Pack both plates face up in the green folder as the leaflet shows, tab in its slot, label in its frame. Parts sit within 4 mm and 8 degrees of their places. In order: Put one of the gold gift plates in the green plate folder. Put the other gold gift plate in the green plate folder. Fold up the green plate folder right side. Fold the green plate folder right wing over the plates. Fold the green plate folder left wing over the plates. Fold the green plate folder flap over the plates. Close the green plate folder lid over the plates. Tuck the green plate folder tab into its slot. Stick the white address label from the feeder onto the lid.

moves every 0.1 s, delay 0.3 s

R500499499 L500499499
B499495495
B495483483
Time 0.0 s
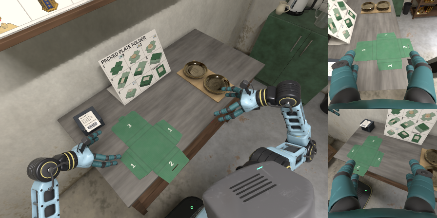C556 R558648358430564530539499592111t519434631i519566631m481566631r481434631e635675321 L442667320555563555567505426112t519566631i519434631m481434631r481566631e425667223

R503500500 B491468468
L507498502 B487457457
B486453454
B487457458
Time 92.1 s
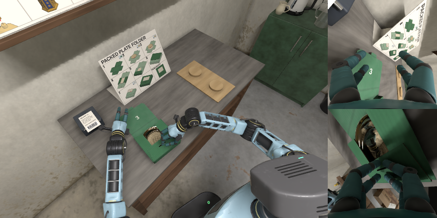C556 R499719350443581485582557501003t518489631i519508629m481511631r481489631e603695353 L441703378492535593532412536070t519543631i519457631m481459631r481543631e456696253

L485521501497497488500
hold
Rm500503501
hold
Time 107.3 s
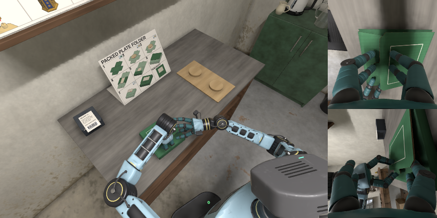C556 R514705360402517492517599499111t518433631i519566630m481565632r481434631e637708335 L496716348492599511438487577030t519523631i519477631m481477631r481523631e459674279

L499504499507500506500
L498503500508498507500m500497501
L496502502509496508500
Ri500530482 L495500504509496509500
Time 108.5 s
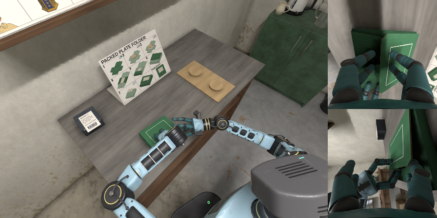C556 R514705360402517493517599499111t518433631i519566632m481566631r481434631e637708335 L496717348473591531440459568030t519523631i519477631m481474632r481523631e458675277

Ri500528481 Lm500502499
hold
L501501497499501500500
Ri500529481 L504500494498502499500m500502499
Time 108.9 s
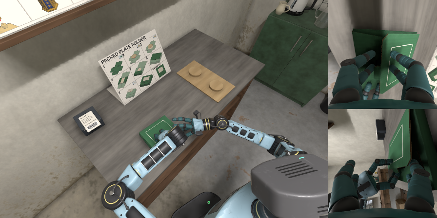C556 R514705360402517493517599499111t518433631i519566632m481566630r481434631e637708335 L496717348473591531439459568030t519524631i519477631m481475632r481524631e458675277

L505498494495502495500
Rm500514494 L504496495491501492500t500498500
Ri500529481 L501495498487500488500r500498500
L498495501484500486500
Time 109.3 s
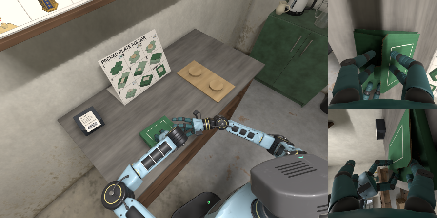C556 R514705360402517492517598499111t518433631i519565631m481566630r481434631e637708335 L496717347473592530440460569030t519524631i519477631m481477631r481524631e458675277

L497495503482500484500m500500501r500499500
L496495504482500483500
L495495506484500484500
L494496507486500487500
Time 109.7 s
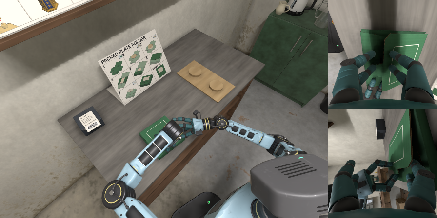C556 R514705360402517492517598499111t518433631i519566630m481566631r481434631e637708335 L497716346484597517437477574029t519523631i519477631m481478631r481523631e458674278

Ri500529482 L493499508491500491500t500501500r500501500
L493501507496500496500
L495505504503500502500
L498507502509500507500t500502500
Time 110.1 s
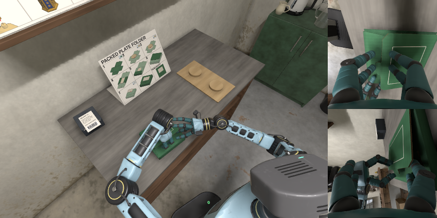C556 R514705360402517492517599499111t518433631i519566630m481566631r481434631e637708335 L496714348500600499435501576028t519521631i519477631m481477632r481523631e461673281

Rm500514493 L499509499513500512500
L500508499516500514500m500500499
L499507500517500515500
Ri500528483 L498506502516500514500
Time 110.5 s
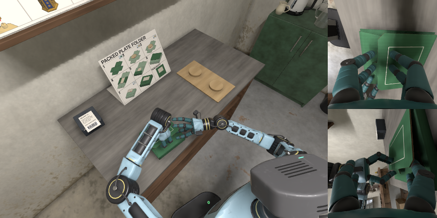C556 R514705360402517492517599499111t518433631i519566631m481566631r481434631e637708335 L495715349499600502435498576029t519523631i519477631m481477632r481523631e461673282

L497505503512500510500
L496504504508500507500
hold
L498503502503500503500t500499500m500500501
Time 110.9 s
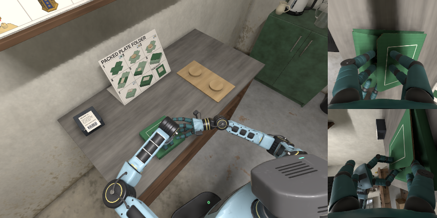C556 R514705360402517493517599499111t518433631i519566631m481566631r481434631e637708335 L495716349485597517437477574030t519524631i519477631m481477630r481523631e459674279

L500503499503500503500
L502503496503500503500
L502502497503500503500m500501501
Ri500528481 L501502498
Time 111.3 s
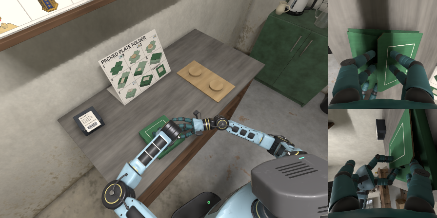C556 R514705360402517493517599499111t518433631i519566632m481566631r481434631e637708335 L494717350480595524438468572030t519523631i519477631m481476630r481523631e458674278

hold
hold
hold
R499504498
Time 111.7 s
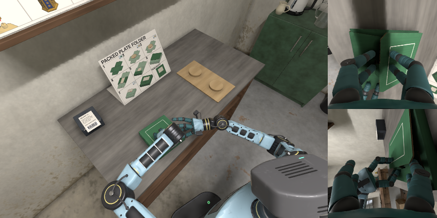C556 R514705360402517493517599499111t518433631i519566632m481566631r481434631e637708335 L495717349477593528440464571029t519523631i519477631m481477631r481523631e458675277

R501499498499501499500
R506497498499502499500i500528482
R514496498m500513493
R524496499 Lm500501500
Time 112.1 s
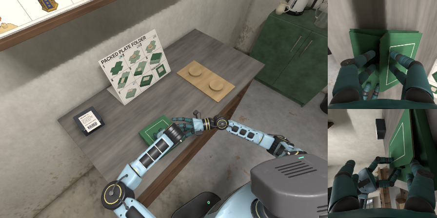C556 R514705360402517492517599499111t518433631i519566631m481566631r481434631e637708335 L495717349477593528440464571029t519523631i519477631m481477632r481523631e458675277

R529495502499500498500i500522486m500508496
R527489508500500493500i500519488m500504498
R519483515502499489500i500510493m500501499
R500480523506499488500i500489507m500495502
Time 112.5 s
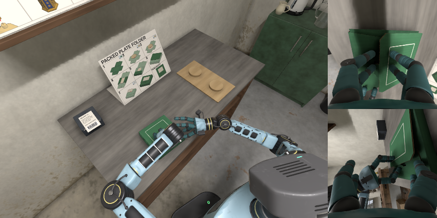C556 R516703359402517494517599498111t518433631i519573627m481574627r481434631e641706335 L495717349477593528440464571029t519523631i519477631m481477631r481523631e458675277

R480483530510499491500i500479513m500491505 Li500499500m500499500
R464487536513499495500i500480512m500491505
R454490538515499497500
R451493535516499498500i500493503 Lm500499500
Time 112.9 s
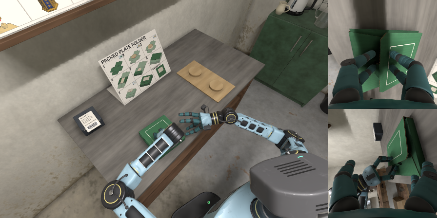C556 R522698364404527494527596501111t518433631i519583622m481574627r481434631e645700339 L495717349477593527440464571029t519523631i519478631m481478631r481523631e458674277

R450495529516499499500 Li500499500
R451498519515499499500m500499500
R452501509514500499500
R454505498514500499500
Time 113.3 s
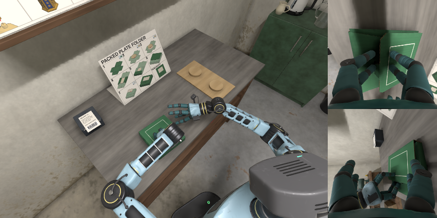C556 R509696376405532496531594516111t518433631i519567631m481567631r481434631e630700347 L495717349477593527440464571029t519523631i519477631m481477631r481523631e458674277

R457508490513500500500 Li500498501
R463512486511500500500 Lm500499501
R471514487509500500500
R482511490
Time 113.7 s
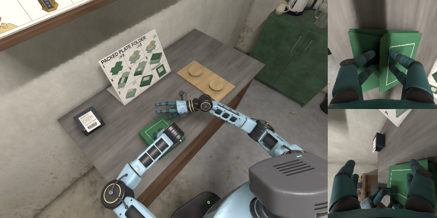C556 R494696380406533500532590530111t518433631i519566631m481566631r481434631e615698351 L495717349477593527440464571029t519523631i519477631m481477631r481523631e458674277

hold
R497503497
hold
hold
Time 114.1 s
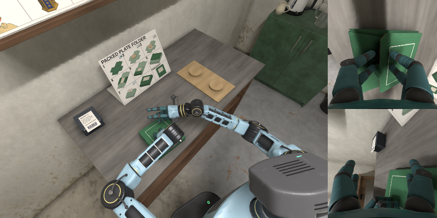C556 R485700377406533503532587538111t518433631i519566631m481566631r481434631e608699350 L495717349477593527440464571029t519523631i519477631m481477631r481523631e458674277

hold
R500503499 Lm500498501
R500507499 Li500497501
R501509499 L499502500499499500500
R501508499
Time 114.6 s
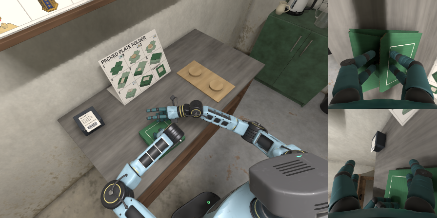C556 R485700376406533503532587539111t518433631i519566631m481566631r481434631e607700350 L495717349477593527440464571029t519523631i519477631m481477631r481523631e458674277

R501507499 L499502500498500499500
R501506498 L500502499498500498500
R501505497 L500502499497500497500
R502505495m500503499 L499503500497500497500
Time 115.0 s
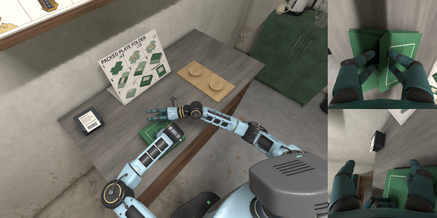C556 R485703376406533503532587539111t518433631i519566631m481566631r481434631e607700349 L495717350477594527439465571030t519523631i519477631m481477631r481523631e458674277

R502504495m500505498 L499503500496500497500
R503504494m500506498 L499503500496500497500
Rm500508497
Rm500510496
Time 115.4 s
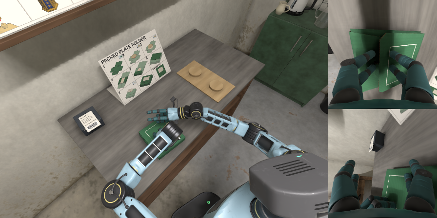C556 R486704376406533503532586539111t518433631i519566631m481561633r481434631e608701349 L495717350480595524438469572030t519523631i519477631m481477631r481523631e458674277

Rm500511496
Rm500513495
Rm500514495
Rm500515494 Li500497500
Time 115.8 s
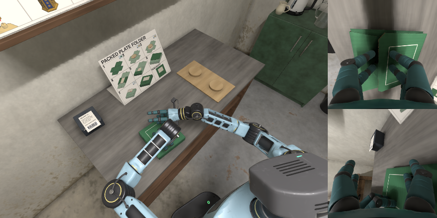C556 R486704375406533503532586539111t518433631i519566631m481560633r481434631e609701349 L495718350482596521437473573029t519523631i519477631m481477631r481523631e458674278

Rm500515493
R498499501498498499500m500516493
R496495504497496499500m500517492
R492494511496494498500m500518492
R488495517495492498500m500516492
R485498521495491498500
R483502523494490499500
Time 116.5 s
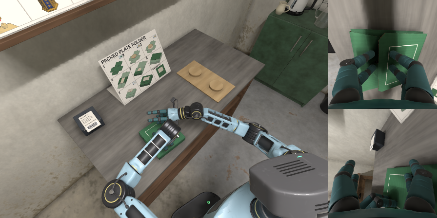C556 R486703375406533502531587539111t518433631i519566631m481562633r481434631e608701349 L495718350482596521437473573030t519523631i519476631m481477631r481523631e458675278

R485506521495490499500m500506497 Li500498501
R487510517496491500500m500504498
R492512509497493500500m500503499 Li500499501
R496511503498495500500m500494503
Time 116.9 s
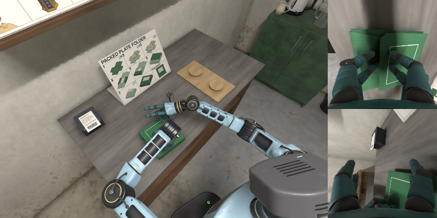C556 R481702381407535491529588537111t518433631i519566631m481573628r481434631e600696351 L495718350482596521437473573030t519523631i519476631m481477631r481523631e458674278

R501508498m500491504 L500502499500500500500
R503506496m500491504
R504503495
R504501495 L499502500499500499500
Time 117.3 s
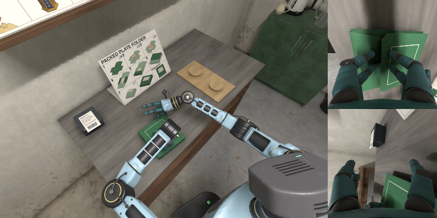C556 R478705385408534482526590536111t518433631i519566631m481576626r481434631e591693351 L495718350482596521437473573030t519523631i519476631m481477631r481523631e458674278

R504501494m500499501 L499503500m500499500
R504500494m500499500 L499503500498500498500t500501500i500499500
L499503500498500498500m500499500
Rm500501499 L499503500497500497500
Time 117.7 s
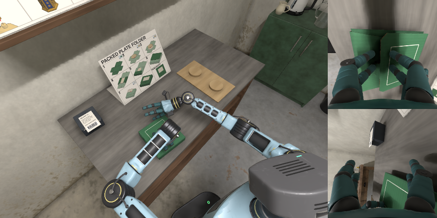C556 R479707384408535480526590536111t518433631i519566631m481566631r481434631e592693351 L495718350483596520437473573030t519523631i519477631m481477631r481523631e458674278

L500503500496500497500
Rm500503499 L500503500496500497500
R501501498m500504499 L500503499496500497500i500500501m500501500
Li500501500
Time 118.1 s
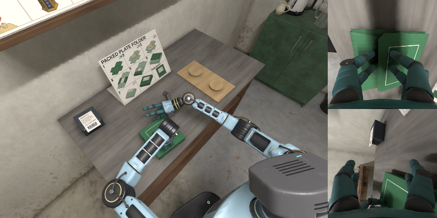C556 R480707383408535480526589536111t518433631i519566631m481563632r481434631e593694351 L495718350485597518437477574031t519523631i519476631m481476631r481523631e459675278

Rm500504499 Lm500502500r500499500
Rm500505498 Lm500503500
Lt500499501
Lm500504500
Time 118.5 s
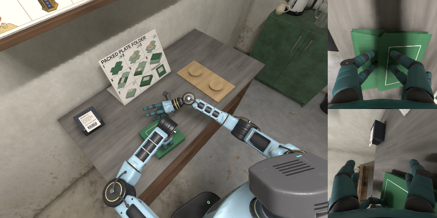C556 R480707383408534480526589536111t518433631i519566631m481564632r481434631e593694351 L495718350488598514436481575031t519524631i519476632m481475631r481524631e459674279

Rm500506498 L500503500501500501500
Rm500506497 L500502499505500504500m500505499
Rm500506497 L501501498509500508500
Rm500506497 L501501498511500510500t500499499m500505499
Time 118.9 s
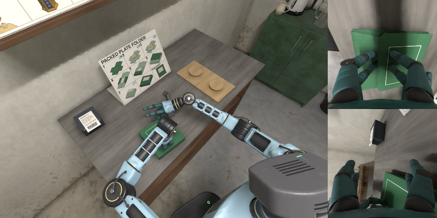C556 R480707383408535480526589536111t518433631i519566631m481564632r481434631e593694351 L495718350488598514436482575031t519524631i519477631m481475631r481524631e459674279

Rm500507497 L500500499511500510500
L499500500509499508500m500505500
L498501501507499507500
Rm500507497 L498501502
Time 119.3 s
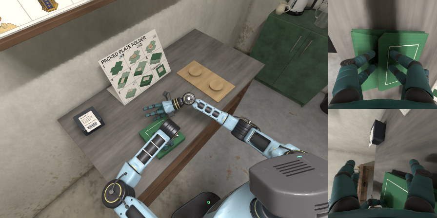C556 R480707383408534480526590536111t518433631i519566631m481564632r481434631e593694351 L495718349483596521438473573029t519523632i519477631m481476631r481523631e458675278

Rm500508497 L497502503i500499500
hold
L498502502501500501500
Rm500507496
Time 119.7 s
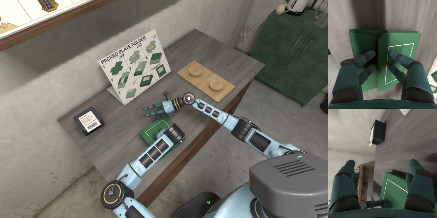C556 R480707383408534480526590536111t518433631i519566631m481565632r481434631e593694351 L495717349476593529440462570029t519523631i519477631m481477631r481523631e458675277

Rm500507496
Lm500505500
Rm500508496
hold
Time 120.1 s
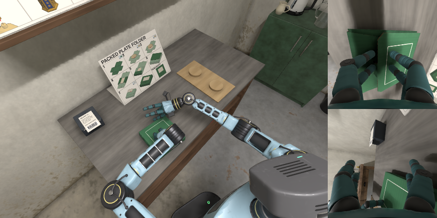C556 R480707383408534480526590536111t518433631i519566631m481565631r481434631e593694351 L495717350475592530440461570030t519523631i519477631m481476631r481523631e458674277

L498502502500499500500
R502502498m500509497 L497503502499499499500
R503502497 L497503503498499499500
L497503503497499498500
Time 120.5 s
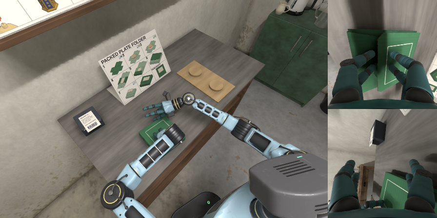C556 R480707383408534480526590536111t518433631i519566631m481565631r481434631e593694351 L495717350475592530440461570030t519523631i519477631m481477631r481523631e458674277

R503503497m500508496 L497503503495500497500m500506499
L497503503495500496500
L498503502496500497500
hold
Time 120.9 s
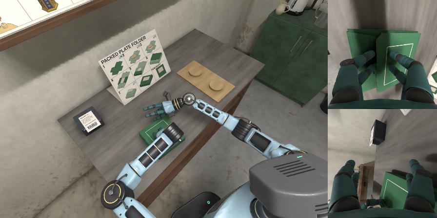C556 R480706383408534480525589537111t518433631i519566631m481566632r481434631e594694351 L494717350477593528439464571030t519523631i519477631m481476631r481523631e458674277

hold
Rm500510495
hold
Rm500511495
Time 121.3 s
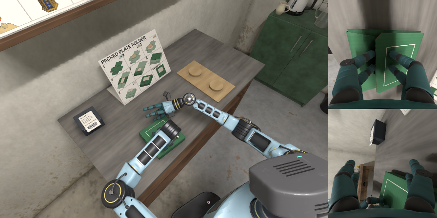C556 R480707383408534480525589537111t518433631i519566631m481565632r481434631e594695351 L494718350481595523438470573030t519523631i519477631m481477631r481523631e458674278

hold
L499502501500499500500
Rm500511495 L499502501499499499500
L499503500498499498500
R501503499m500511495 L499503500497499498500m500507499
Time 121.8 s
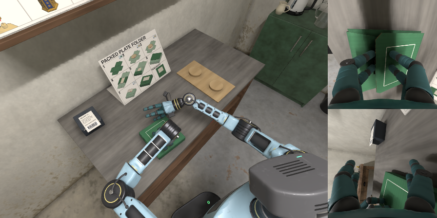C556 R480706383408534480525589537111t518433631i519566631m481565631r481434631e594695351 L494718350481595523438470573029t519523631i519477631m481477631r481523631e458674278

L500503499t500501500
L500503499497499499500
L500503499498500499500
L500503499498500499500r500499500
